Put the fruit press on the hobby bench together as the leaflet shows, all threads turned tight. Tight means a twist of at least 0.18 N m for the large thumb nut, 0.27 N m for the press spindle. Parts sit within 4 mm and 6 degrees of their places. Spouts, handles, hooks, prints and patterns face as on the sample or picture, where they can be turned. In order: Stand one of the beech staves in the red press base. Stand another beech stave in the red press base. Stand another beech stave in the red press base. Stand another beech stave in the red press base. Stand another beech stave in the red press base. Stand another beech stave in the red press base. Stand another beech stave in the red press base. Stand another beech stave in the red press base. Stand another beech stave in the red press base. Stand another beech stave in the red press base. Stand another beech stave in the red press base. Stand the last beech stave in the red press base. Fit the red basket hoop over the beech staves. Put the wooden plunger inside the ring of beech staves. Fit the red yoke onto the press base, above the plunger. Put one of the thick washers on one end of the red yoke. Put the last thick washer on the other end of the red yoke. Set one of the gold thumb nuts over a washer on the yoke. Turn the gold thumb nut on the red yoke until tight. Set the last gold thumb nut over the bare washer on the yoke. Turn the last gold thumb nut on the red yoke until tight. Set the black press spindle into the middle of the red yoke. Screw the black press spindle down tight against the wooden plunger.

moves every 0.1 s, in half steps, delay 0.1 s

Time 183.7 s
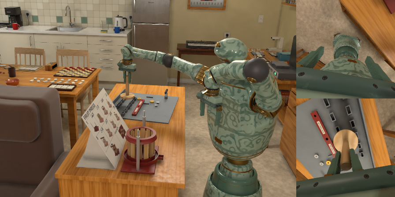C520 R467658762500600500405500532023e537613750 L580649594500600500455500589110e604570535

B503549527
B502538521
B502526514
hold
hold
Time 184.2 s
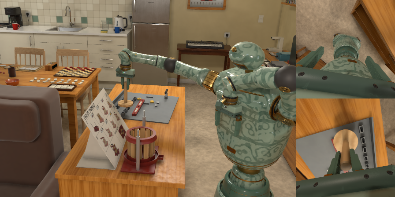C520 R467658729500600500403500525023e537613719 L593649571500600500448500585110e623570511

hold
hold
hold
hold
hold
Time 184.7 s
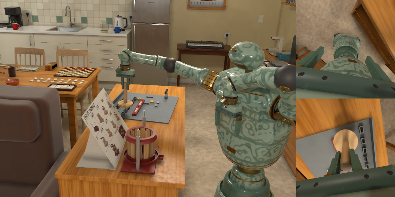C520 R467658730500600500403500525023e537613719 L592649571500600500448500585110e624570511

hold
hold
hold
R504494491
R507490480
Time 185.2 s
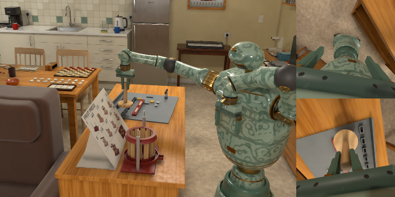C520 R467658730500600500403500525023e537613719 L592649571500600500448500585110e624570511

R512484462
R517478444
R525472420500498500500
R529466403
R530462394498496499500
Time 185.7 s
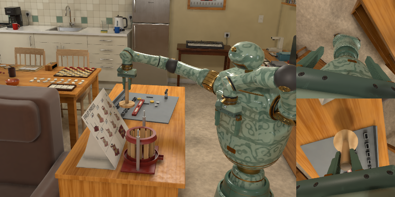C520 R471653715500600501403500524023e541614722 L592649572500600500448500585110e624570511

R529460389498496499500
R526462386498496499500
R523462387498496499500
R517462385498496499500
R513462384500496500500
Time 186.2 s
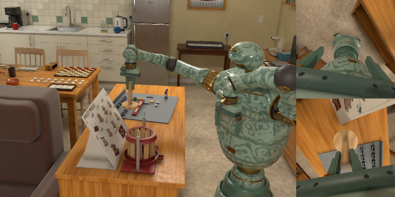C520 R477644687500600500402500521023e539611719 L592649572500600500448500585110e624570511

R507464383500494500500
R502466382e464458440
R496466380497496500500
R493466381499496502500
R495468382500496500500
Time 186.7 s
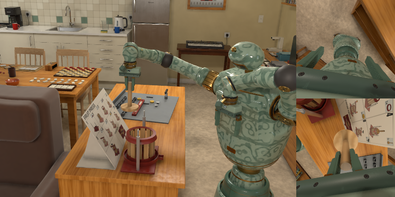C520 R478635657500600500402500517023e529601705 L592649571500600500448500585110e624570511

R497466383500496500500
R499464382499496502500
R507464383499494502500
R514468383
R523474384498496499500
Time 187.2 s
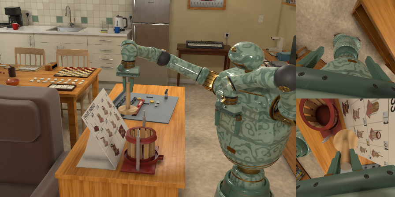C520 R478626627500600501401500513023e522593682 L592649571500600500448500585110e624570511

R536484386498496499500
R549498392499496502500
R559518405499496502500
R562534422
R552546446498498499500
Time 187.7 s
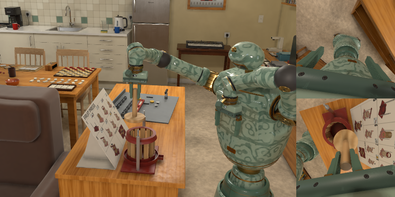C520 R489626600500600500401500510023e521590662 L592649571500600500448500585110e624570511

R536550466
R519542487
R507528497
R502512501
hold
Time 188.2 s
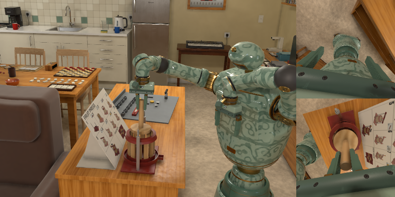C520 R495636594500600500400500510023e518597660 L592649571500600500448500585110e624570511

hold
hold
R503504502
R506510502
R506514502
R503514502
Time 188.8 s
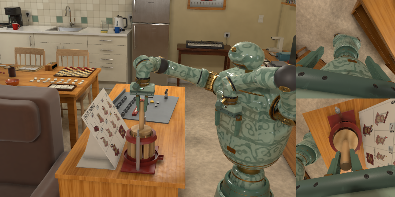C520 R496638594500600500400500510023e518598660 L592649571500600500448500585110e624570511

R502520501
R502526501
R500538500e492532504
R500550500
R502558501
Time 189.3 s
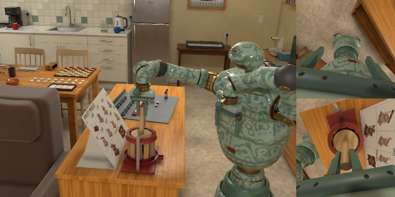C520 R496646594500600500400500510023e516603661 L592649571500600500448500585110e624570511

R502560501
R502560501
R502556501
R502542501
R502526501
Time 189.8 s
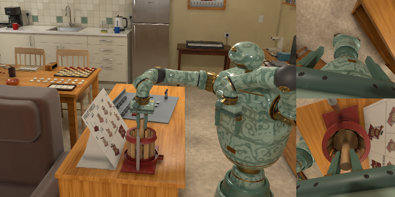C520 R496662594500600500400500510023e515612663 L592649571500600500448500585110e624570511

R502510501
hold
hold
R500500500
R498506499
R498510499
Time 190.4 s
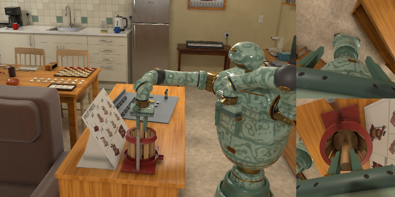C520 R496664594500600500400500510023e514615663 L592649571500600500448500585110e624570511

R500510500
R502510501
R502510501
R503510500
R503508500
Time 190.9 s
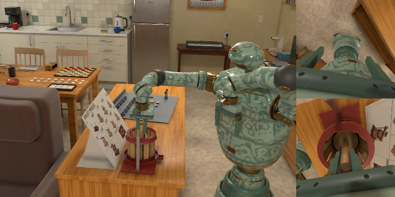C520 R496667594500600500400500510023e514616663 L592649571500600500448500585110e624570511

R502508501
R500510500
R500510500
R502510501
R502510501
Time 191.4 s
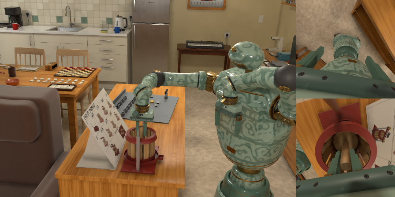C520 R496671594500600500401500510023e514618663 L592649571500600500448500585110e624570511

R502510501
R500510500
R502510501
R502510501
R500498500
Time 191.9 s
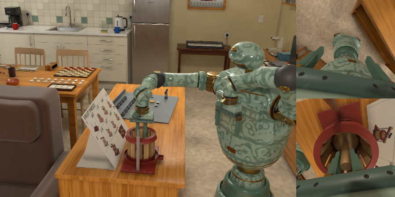C520 R496672594500600500400500510023e514619663 L592649571500600500448500585110e624570511

hold
hold
hold
hold
R502498501
R502500501500500500525
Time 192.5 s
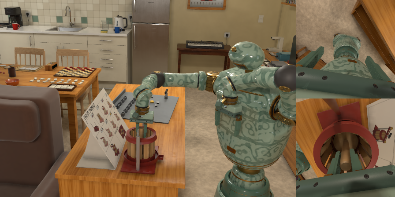C520 R495672594500600500400500510023e514619663 L592649571500600500448500585110e624570511

hold
hold
hold
R502496501
R502488501
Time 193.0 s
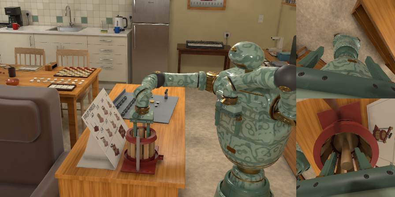C520 R496673594500600500400500510048e514619663 L592649571500600500448500585110e624570511

R500476500
R501456498
R502438501
R501430506
R502432514
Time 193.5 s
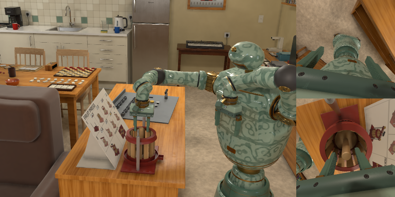C520 R496664594500600500400500510048e515614663 L592649571500600500448500585110e624570511

R505442538501500498500
R509456567
R511474596
R511490613
R508506621
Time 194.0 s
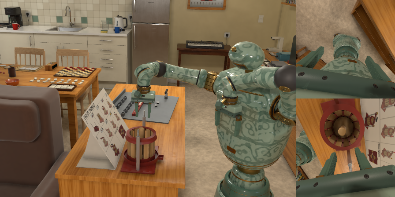C520 R497651609500600500400500510048e516607675 L592649571500600500448500585110e624570511

R506520621
R502532619501502498500
R499536616
R495538616
R492536616
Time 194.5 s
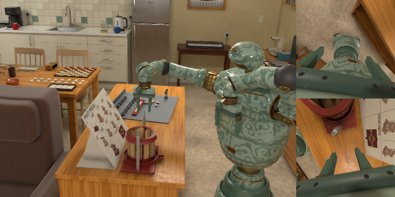C520 R498657640500600499401500511048e525612702 L592649571500600500448500585110e624570511

R491534618
R491530618502502501500
R488528618
R486526617
R486526617
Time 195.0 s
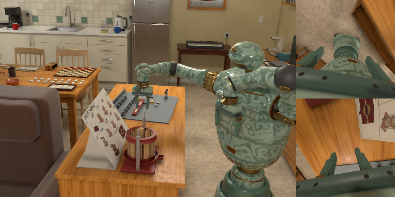C520 R495666670500600500401500511048e541619722 L592649571500600500448500585110e624570511

R486524617
R486526617
R486528617503502500500
R487530616
R486532615e527508517
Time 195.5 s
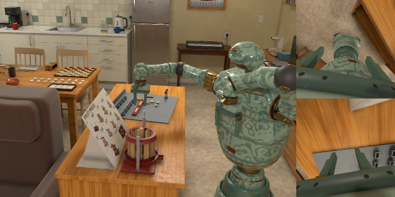C520 R491673701500600500401500512048e554622732 L592649571500600500448500585110e624570511

R486534615e522510513
R486534615e514508508
R486534615500502500500e503504502
R484534613
R486534607
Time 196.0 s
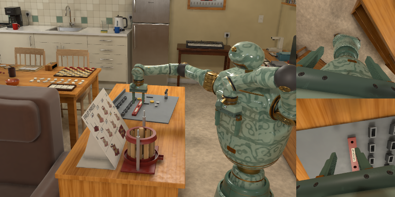C520 R488682731501600499401501513048e559624734 L592649572500600500448500585110e624570511

R487530598
R488526580
R489522561
R492520536
R496518517
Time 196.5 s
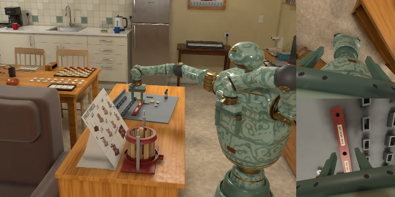C520 R485689753501600500401501513048e553623731 L592649572500600500448500585110e624570511

R499510504
R500502500502500501500
hold
hold
hold
hold
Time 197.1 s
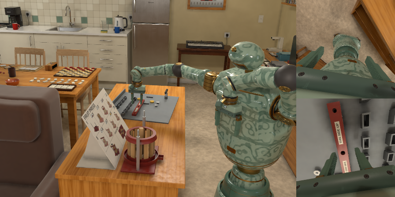C520 R485691754500600500401500513048e552623731 L592649571500600500448500585110e624570511

R500500497
hold
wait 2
R505508503500502500500
R511518508500504500500
R518530513500508500500
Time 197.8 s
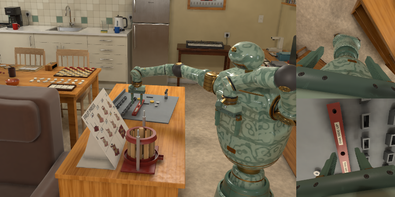C520 R485692754500600500401500514048e552623730 L592649571500600500448500585110e624570511

R520538514499510502500
R513536509499508502500
R505526503500506500500
R500514500
hold
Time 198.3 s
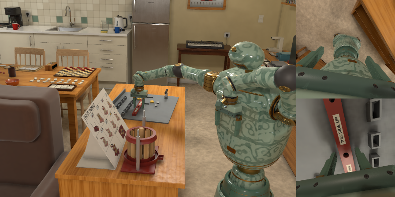C520 R488700756500600500402500520048e553624731 L592649572500600500448500585110e624570511

hold
hold
hold
R500498500500500500460
R500498500500500500460
R503498500500500500470
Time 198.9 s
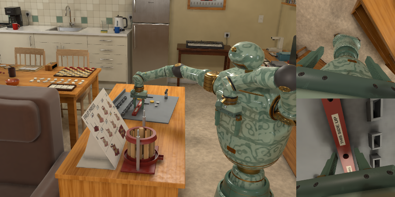C520 R488701756500600500402500521030e552624731 L592649571500600500448500585110e624570511

hold
hold
R500488500
R501474498
R499452494499500502500
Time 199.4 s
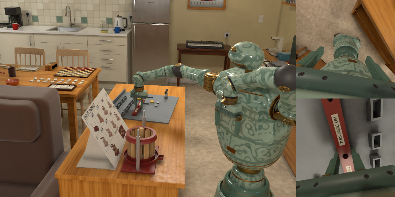C520 R488701756500600500402500521030e552624731 L592649572500600500448500585110e624570511

R499432484e518498510
R492416455e518498510
R488414426e516498509
R488420402500498500500
R492430392
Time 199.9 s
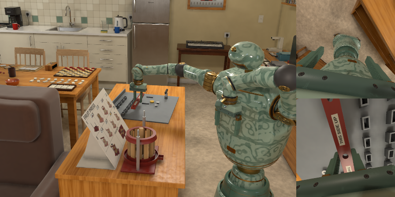C520 R487685748500600500402500521030e557623733 L592649572500600500448500585110e624570511

R497438383497496500500
R503444380
R509448379
R513452377500496500500
R514456375
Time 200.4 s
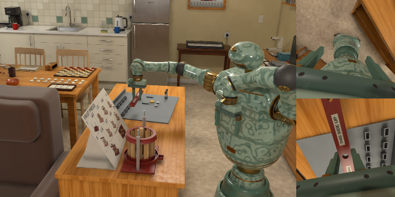C520 R486670719500600500402500519030e556622733 L592649572500600500448500585110e624570511

R512458374498496499500
R512458374
R512458374497496500500
R510456375
R510454375499496502500
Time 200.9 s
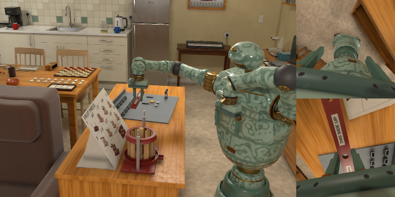C520 R489661688500600500401500517030e547620727 L592649572500600500448500585110e624570511

R510454375500496500500e437478444
R510452378e437472436
R511448380498496499500e440470429
R511446380e443472424
R511444380499496502500e448468417
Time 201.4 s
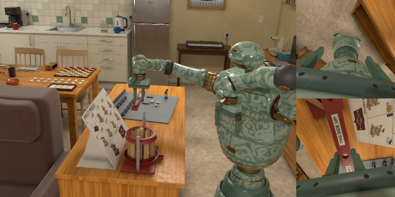C520 R491650657500600501401500514030e531614712 L592649572500600500448500585110e624570511

R512446382e454464412
R513452380499496502500
R513460377
R512472374
R510480375498498499500
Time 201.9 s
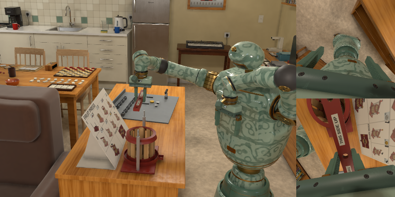C520 R493639626500600500401500512030e520606688 L592649572500600500448500585110e624570511

R511494380497496500500
R510506392499496502500
R509524418
R503536446
R501536474
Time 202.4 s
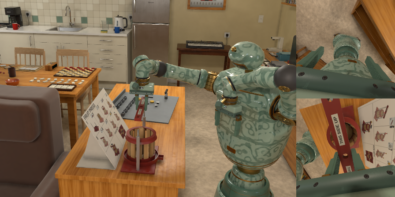C520 R495640597500600500400500510030e516604662 L592649571500600500448500585110e624570511

R500524493
R502510501
hold
hold
hold
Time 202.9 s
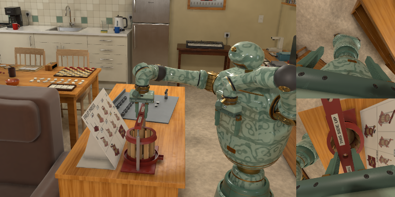C520 R495646594500600500400500510030e515609660 L592649571500600500448500585110e624570511

hold
hold
R503492502
hold
R503492502
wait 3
R502498501498500499500
R502504501
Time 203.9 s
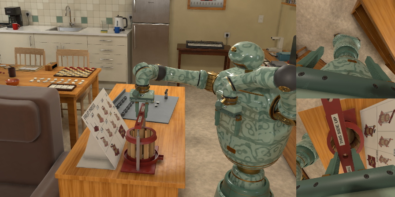C520 R495646594500600500400500510030e515608660 L592649571500600500448500585110e624570511

R503506502496500499500
R503506502
R503506502
R503506502498500499500
R502506501
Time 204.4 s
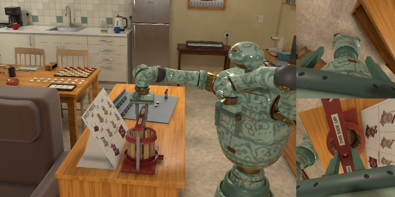C520 R496649594501600498400501510030e515611662 L592649571500600500448500585110e624570511

R502506501
R503506500
R503504500
R502504501
R502506501
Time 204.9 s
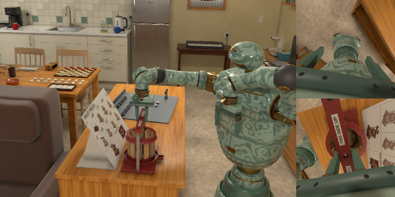C520 R496652594501600497400501510030e515613663 L592649571500600500448500585110e624570511

R503506500
R503506500
R503506500
R502506501
R502506501
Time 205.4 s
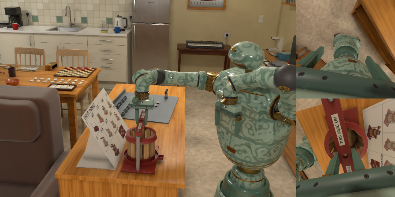C520 R496655594501600497400501510030e514615663 L592649571500600500448500585110e624570511

R503506500
R503506500
R503506500
R503506500
R503506500
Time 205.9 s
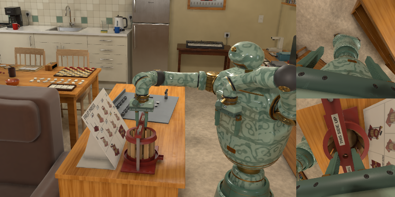C520 R496658594501600497400501510030e514617663 L592649571500600500448500585110e624570511

hold
hold
R500494500500500500500
hold
hold
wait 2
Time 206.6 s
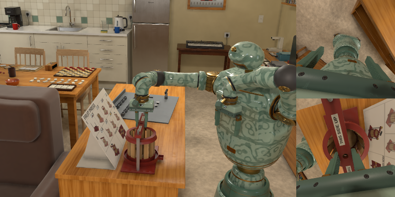C520 R495659594501600497400501509030e514617663 L592649571500600500448500585110e624570511

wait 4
R502498501500500500516
hold
hold
hold
R502498501
R502488501
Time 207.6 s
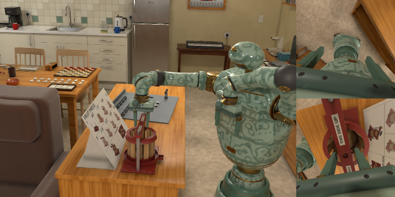C520 R495659594501600497400501509046e514617664 L592649571500600500448500585110e624570511

R502472501
R502452504
R504440515
R506442536502502501500
R506456561502506501500
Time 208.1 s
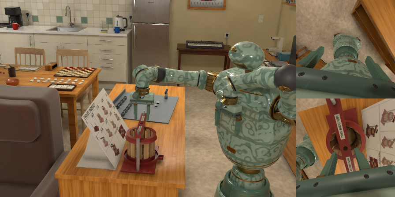C520 R496648596501600497400501509046e515612664 L592649571500600500448500585110e624570511

R508478589500510500500
R511498610501514498500
R514514620501518498500
R514522622501520498500
R514528622501520498500
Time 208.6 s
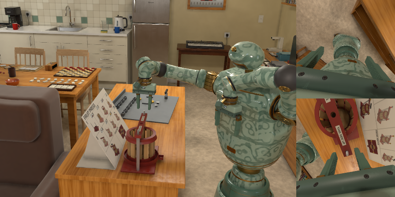C520 R498646621500600497402501521046e518610686 L592649571500600500448500585110e624570511

R516532621501520498500
R517536619501520498500
R517540619501520498500
R517540619501520498500
R517540619503520500500
